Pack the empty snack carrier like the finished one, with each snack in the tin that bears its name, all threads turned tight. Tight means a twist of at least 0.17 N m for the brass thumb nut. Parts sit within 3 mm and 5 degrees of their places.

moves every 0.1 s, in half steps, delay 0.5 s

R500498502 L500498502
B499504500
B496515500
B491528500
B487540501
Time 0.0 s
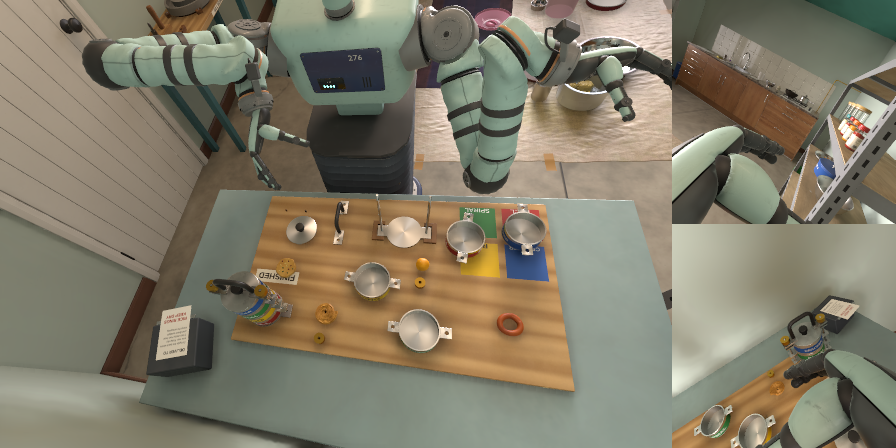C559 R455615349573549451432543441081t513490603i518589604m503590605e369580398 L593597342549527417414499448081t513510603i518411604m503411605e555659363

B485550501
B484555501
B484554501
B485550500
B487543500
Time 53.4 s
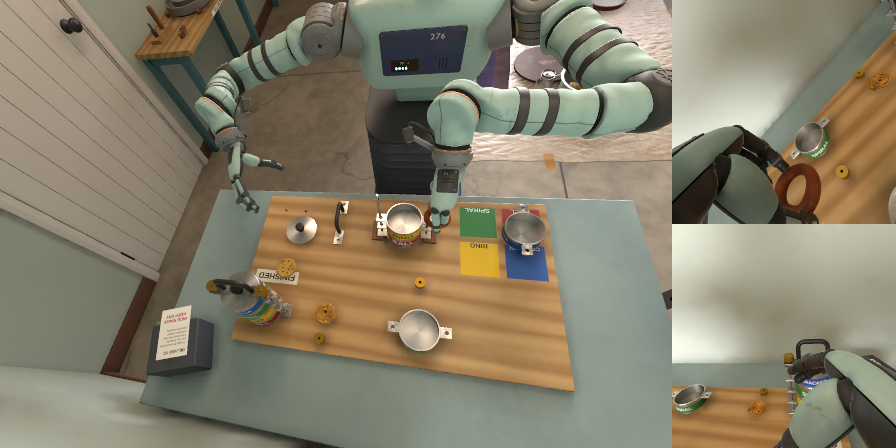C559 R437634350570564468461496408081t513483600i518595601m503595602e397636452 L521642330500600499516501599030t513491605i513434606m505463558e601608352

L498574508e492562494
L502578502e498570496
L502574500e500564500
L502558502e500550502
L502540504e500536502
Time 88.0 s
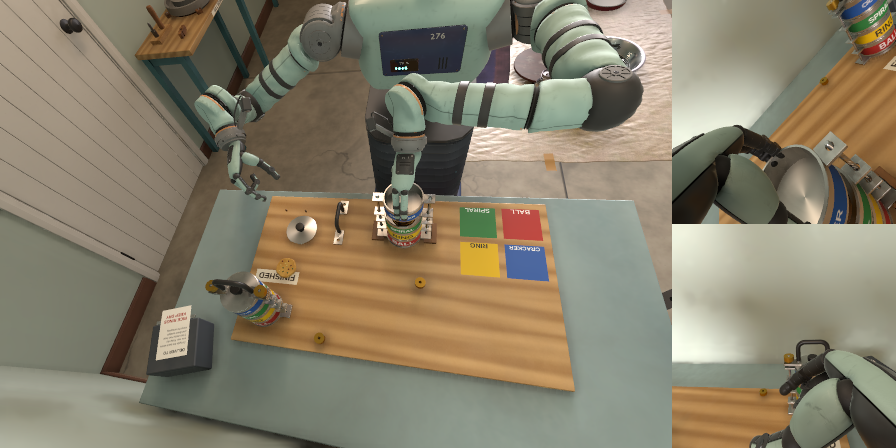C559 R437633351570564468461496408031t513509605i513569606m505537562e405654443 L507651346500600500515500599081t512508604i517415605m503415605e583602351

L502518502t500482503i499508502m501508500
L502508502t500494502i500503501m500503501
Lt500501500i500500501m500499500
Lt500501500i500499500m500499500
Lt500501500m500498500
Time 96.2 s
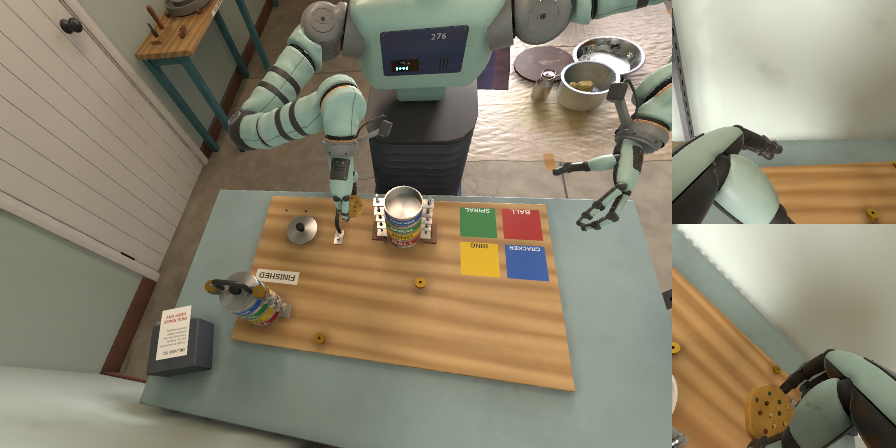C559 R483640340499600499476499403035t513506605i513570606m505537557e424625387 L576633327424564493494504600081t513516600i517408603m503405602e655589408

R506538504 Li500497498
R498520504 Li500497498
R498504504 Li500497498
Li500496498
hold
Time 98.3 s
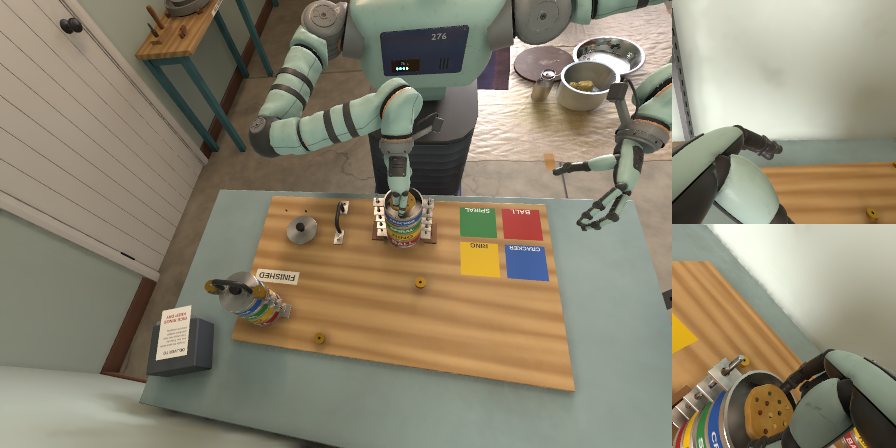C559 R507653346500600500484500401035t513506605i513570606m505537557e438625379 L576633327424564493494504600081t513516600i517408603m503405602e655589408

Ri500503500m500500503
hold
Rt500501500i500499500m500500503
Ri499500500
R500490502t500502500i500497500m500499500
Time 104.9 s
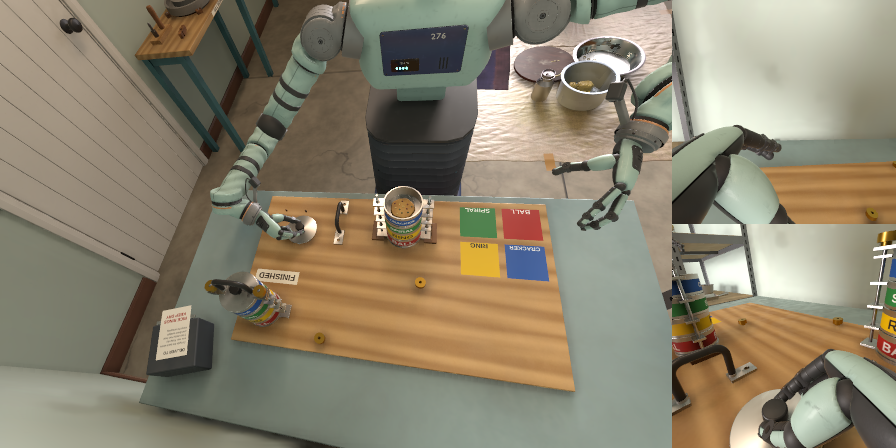C559 R438686353572564526534501406010t513523604i513553605m505538553e417667433 L576633327424564493494504600081t513516600i517406602m503405602e655589408

R530440499500502500500e494494496
R544426497500506500500
R554416497500506498500
R560414497500506498500
R560414497498506500500e494482478
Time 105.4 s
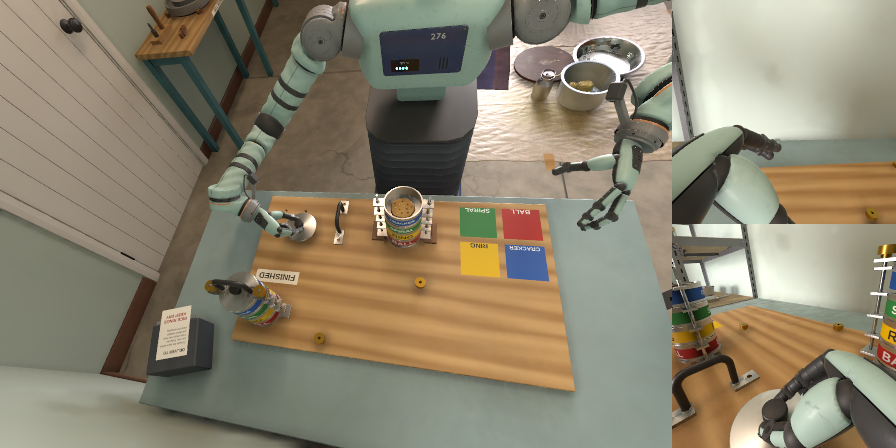C559 R439681353572564526534501406010t513523604i513553605m505538552e416666433 L576633327424564493494504600081t513516600i517406602m503405602e655589408

R560414497498506498500e495480472
R560416497500508498500e493474466
R562424497500508498500e495474462
R568434497500506498500e501478458
R572446495500508498500e509484456
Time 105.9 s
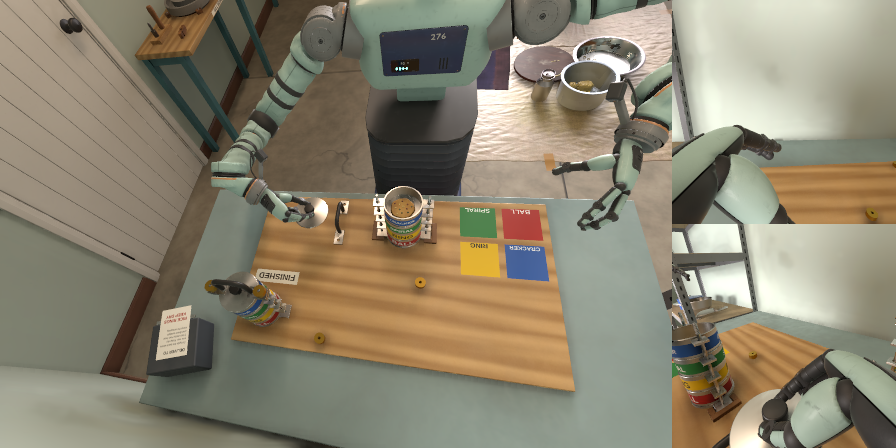C559 R453660352573565523529501404010t513523604i513553605m505538552e413662432 L576633327424564493494504600081t513516600i517406602m503405602e655589408

R576460495500508500500e515490456
R582476496498508500500
R588488496498508498500
R592500494500510498500e541514455
R594512494500510500500e553522455
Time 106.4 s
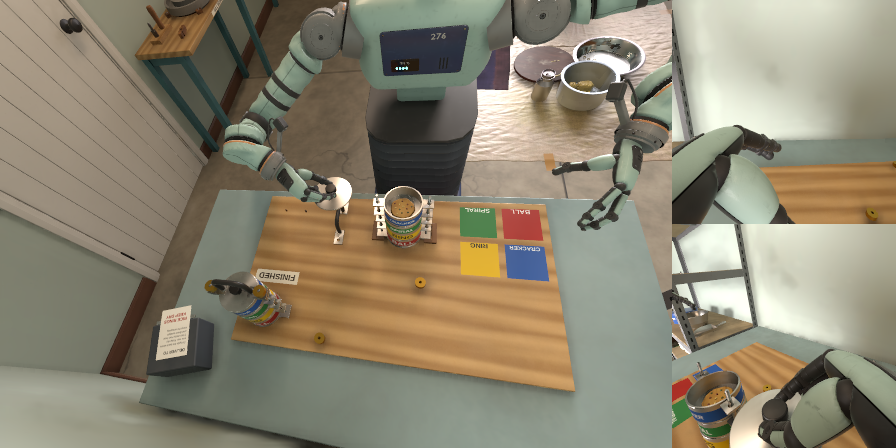C559 R471640350574565518523501403010t513523604i513553605m505538552e411655422 L576633327424565493494504600081t513516600i517406602m503405602e655589408

R584524494500508500500
R564532497500506500500
R536536499498504500500
R512532502
R500518504
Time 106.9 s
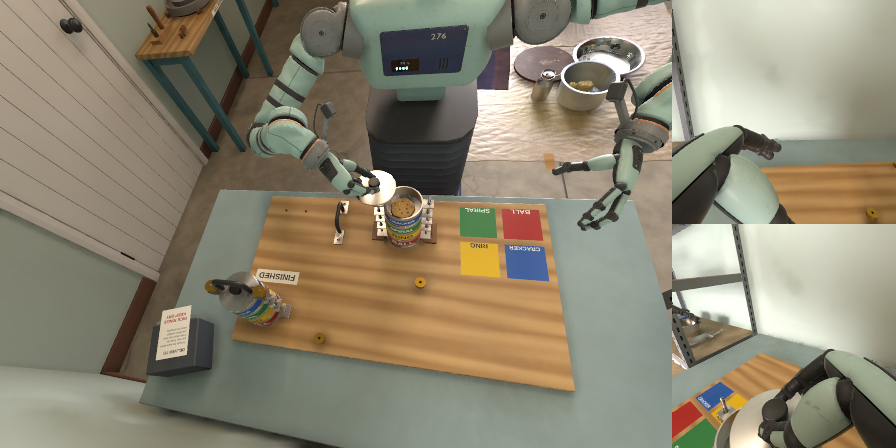C559 R495637347576565511514501401010t513523604i513553605m505538552e418654410 L576633327424565493494504600081t513516600i517406602m503405602e655589408

hold
hold
hold
hold
hold
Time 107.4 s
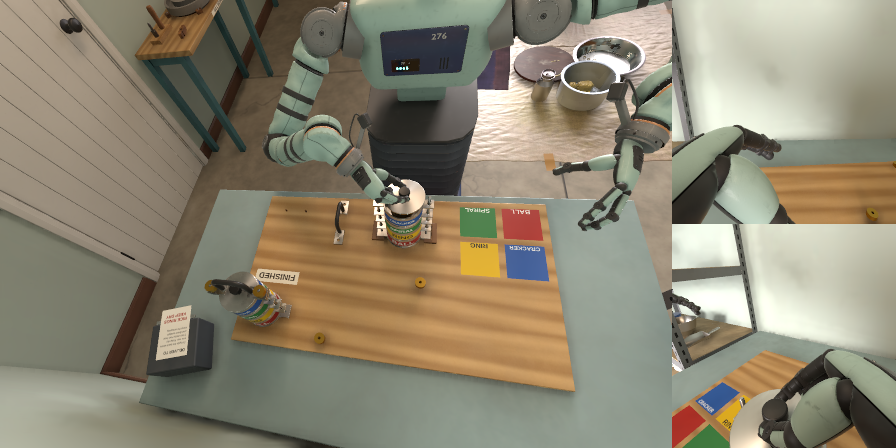C559 R508646346576565508511500401010t513523604i513553605m505538552e428661406 L576633327424564493494504600081t513516600i517406602m503405602e655589408

R496496502
hold
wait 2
R498504502502500498500
R496512502504500496500
R496516502
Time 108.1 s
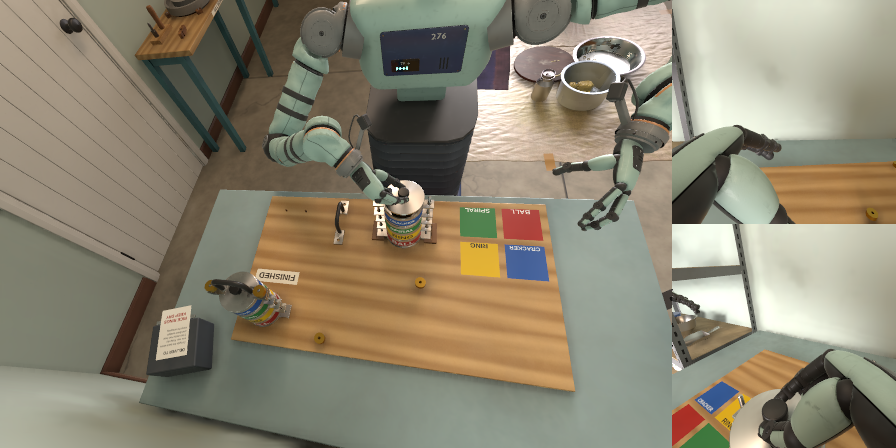C559 R507646346576565508511500401010t513523604i513553605m505538552e428662407 L576633327424564493494504600081t513516600i517406602m503405602e655589408

R498518502t502512497i501489497
R498510502t501504499i501496499
Rt500499500i500501500
Rt500499500
Rt500498500i500502500
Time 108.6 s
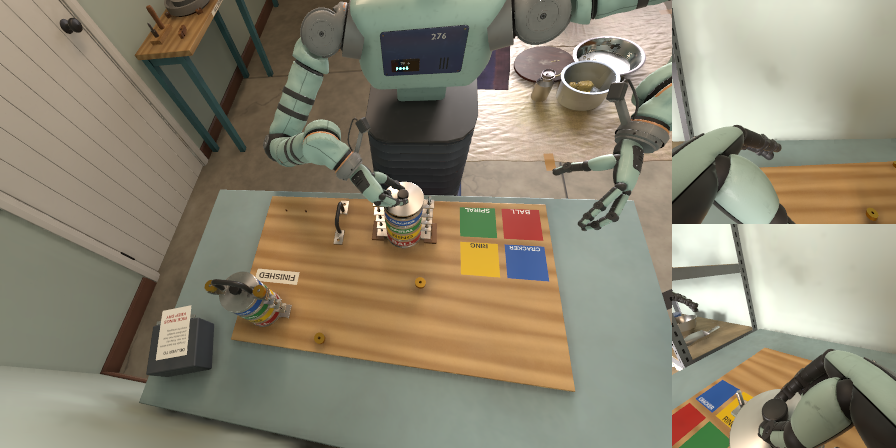C559 R507648346577563509511502401010t513523604i513553605m505538552e428663408 L576633327424564493494504600081t513516600i517406602m503405602e655589408

Rt500498500i500502500
Rt500494500i500507500m500500502
Rt500493500i500509500m500499505
hold
Rm500500505
Rm500500505
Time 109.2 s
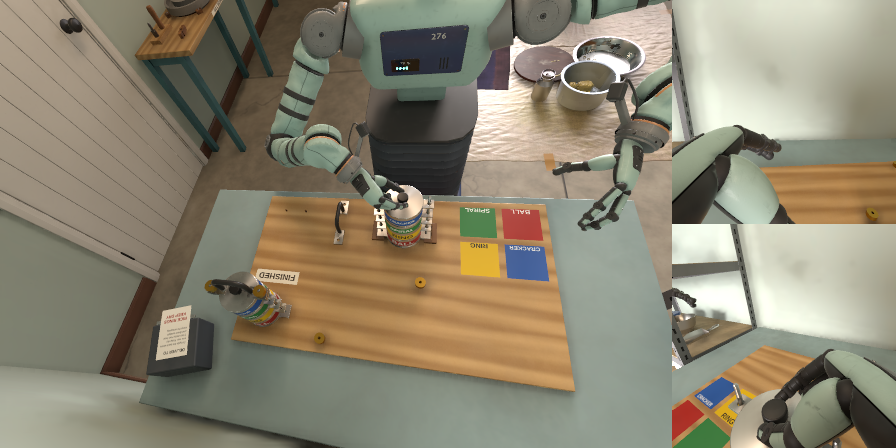C559 R507650346577563509511502401014t512520604i513556605m505538552e428665410 L576633327424564493494504600081t513516600i517406602m503405602e655589408

hold
Rm500499503
R498496502
R490482502m500500501
R478466500e488484492
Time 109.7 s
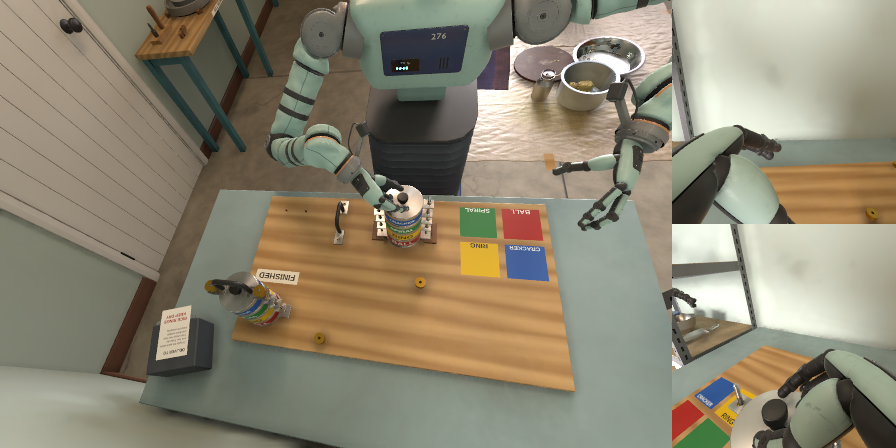C559 R507650346577563509511502401025t512513604i513565606m505537558e428664410 L576633327424564493494504600081t513516600i517406602m503405602e655589408

R470456499498498500500
R466454501496494502500
R464466505492484508500
R462480511484472514500
R460488515478464520500
R458494517476458524500e484480498
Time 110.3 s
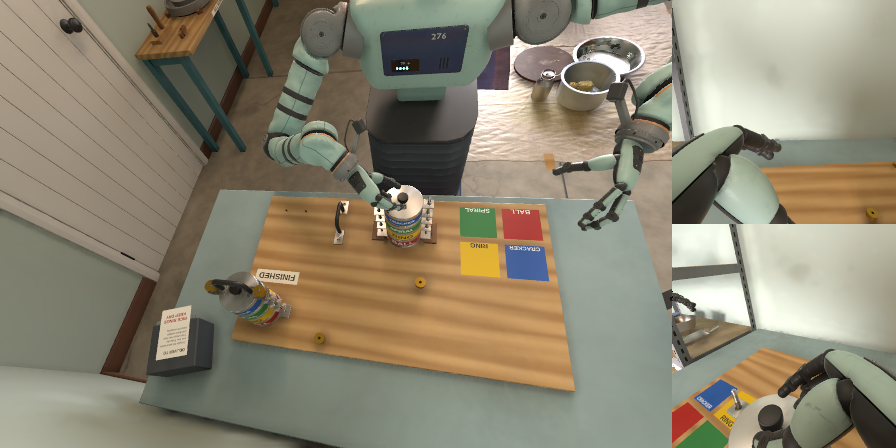C559 R505647346577563509511502401025t512513604i513565605m505537562e426662409 L576633327424564493494504600081t513516600i517406602m503405602e655589408

R456502519476454524500e488484498
R458508519474454525500e488486500
R460516517474454525500e490490502
R460526519476454524500e494494504
R460536521475454527500
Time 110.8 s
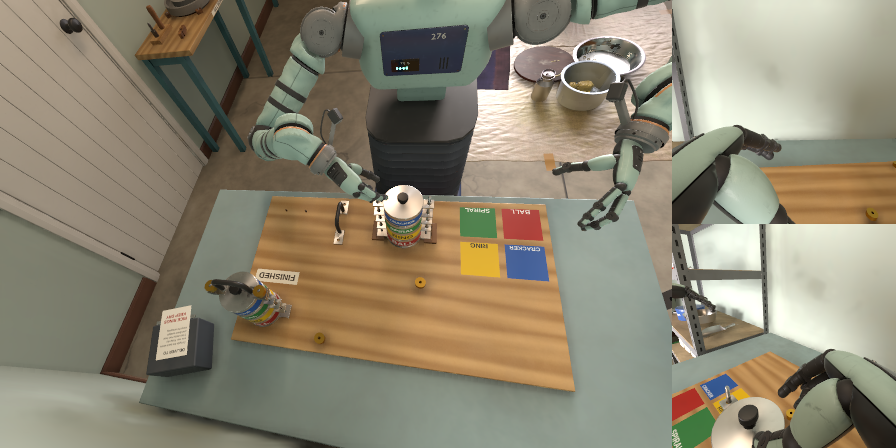C559 R494640347567573516530493405025t512513604i513565605m505537562e419654408 L576633327424564493494504600081t513516600i517406602m503405602e655589408

R460546519475456527500
R462554519476456524500
R462558519476454524500
R464556519476458524500e504520516
R470550519478464522500
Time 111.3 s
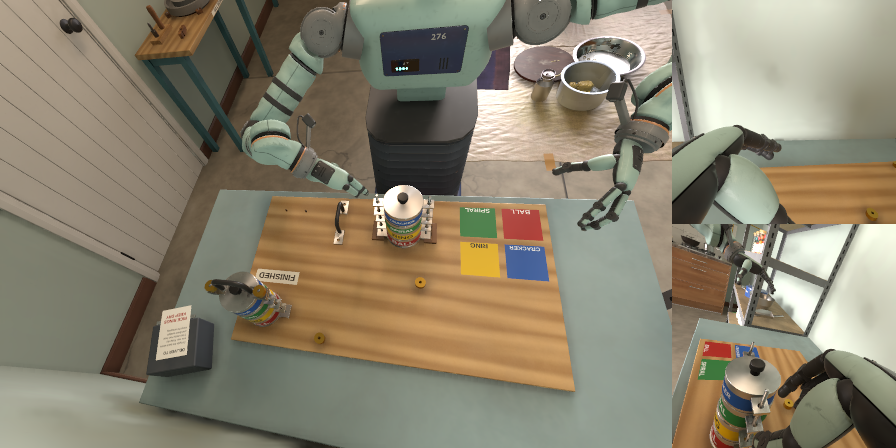C559 R482645352539590520570485430025t512513604i513565605m505537562e416651409 L576633327424564493494504600081t513516600i517406602m503405602e655589408

R478536514484472516500
R484522508490482510500
R492510504496492506500
hold
hold
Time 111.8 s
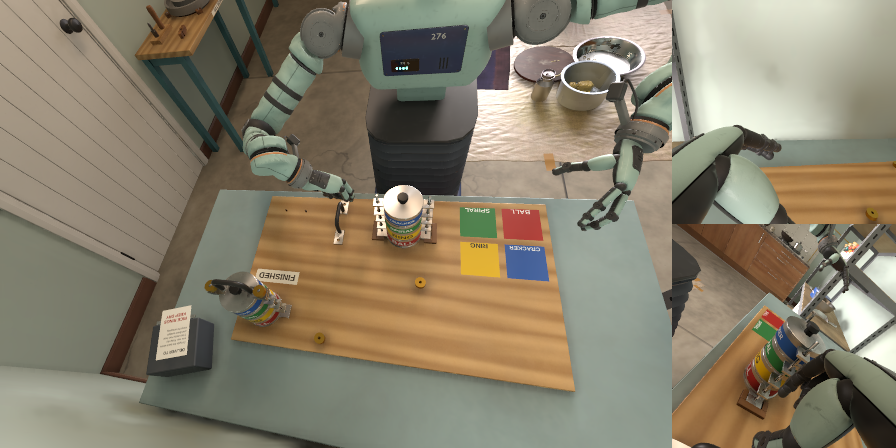C559 R471660357510599507595493469025t512513604i513565605m505537562e415655414 L576633327424564493494504600081t513516600i517406602m503405602e655589408

hold
hold
hold
Rt500498501i500504501m500500504
Rt500491501i501512501m499501517
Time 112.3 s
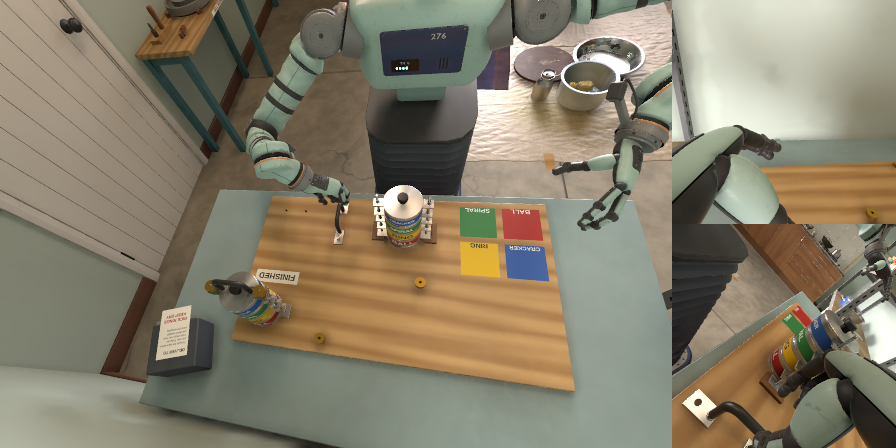C559 R467667358500600500599500484025t512513604i513565605m505537562e415657417 L576633327424564493494504600081t513516600i517406602m503405602e655589408

Rt500483500i503518500m498518535
Rt501480499i504517499m498546538
Rt501484498i504513498m499546525
Rm500533508
Rm500517500
hold
Rt500502501i500495501m500497500
R498502502t500508501i500489501m500489500
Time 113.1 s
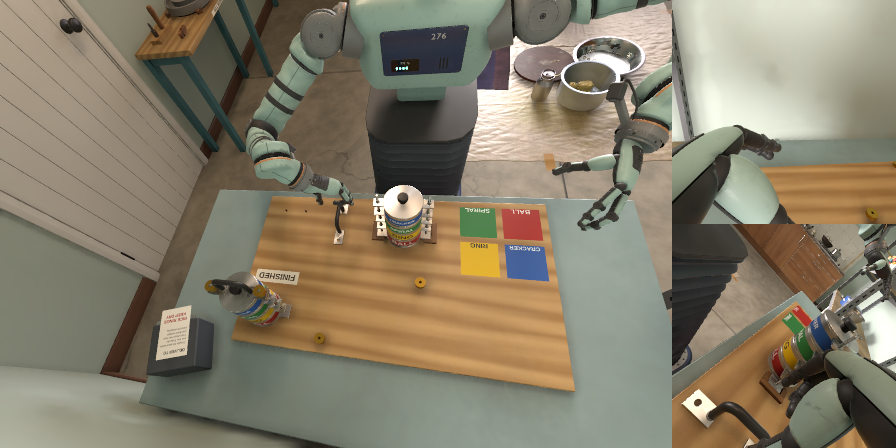C559 R467667358500600500599500484056t512498605i516582606m504552597e415657417 L576633327424564493494504600081t513516600i517406602m503405602e655589408

R498508502t500511501i500486501m500489500
R500510502t500512501i500489500m500489500
R500510502i500489500m500488500
R498510502t500506499i500489500m500488500
R498510502t500504499i500490500m500489500
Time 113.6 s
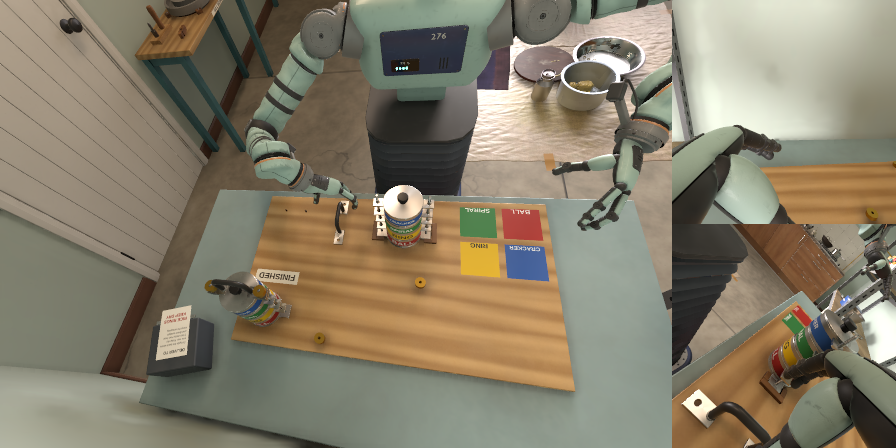C559 R467667358500600500599500484081t513490603i518588605m503587606e415657417 L576633327424564493494504600081t513516600i517406602m503405602e655589408

R500510502t500507499i500495500m500494500
R500510502500502500500t500510500i500497500
R500508502t500510500
R498508502t500501500i500497500m500498500
R498510502t500502499i500495499m500497499e512514502
